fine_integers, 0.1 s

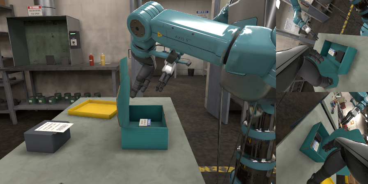R 390 -185 162, 36 -9 -93, 26 97 0, 96, tips 15 -12 123, 21 105 124, 4 106 125. L 484 186 233, 36 -9 -93, 26 97 0, 60, tips 15 -10 125, 21 -84 125, 4 -85 125. Base. Camera 444 744 370, 7 -97 -25, -100 -7 -2
38953,-18497,16169,3650,27381,-651,9600,1466,-1215,12296,2074,10527,12415,406,10633,12529,48435,18571,23311,3598,27367,-666,5971,1514,-960,12451,2110,-8405,12529,412,-8457,12534,0,0,0

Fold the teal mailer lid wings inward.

38912,-18517,16176,3650,27381,-660,9588,1475,-1167,12278,2082,10549,12408,406,10655,12525,48390,18555,23345,3592,27350,-670,5986,1526,-929,12471,2108,-8438,12572,414,-8459,12538,120,607,-219
